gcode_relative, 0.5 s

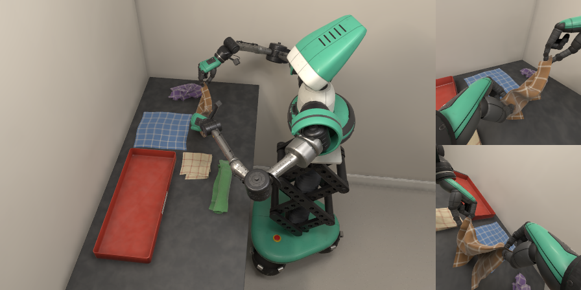R 525 -162 1096, 20 14 -97, 82 52 24, 0, tips 16 40 123, 17 55 124, 7 45 63, -11 43 56, -22 42 51. L 502 -7 1010, -18 -67 -72, -95 30 -4, 0, tips 15 -42 122, 16 -55 124, 7 -45 63, -10 -43 56, -22 -42 51. Base. Camera 272 1253 2229, 9 -67 -74, -99 -13 0

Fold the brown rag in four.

T1 G91 G1 X19.4 Y-15.5 Z-6.8 A3.9 B1.7 C-11.7 S0.0
T2 G91 G1 X27.7 Y17.6 Z45.2 A5.4 B-4.4 C3.8 S0.0
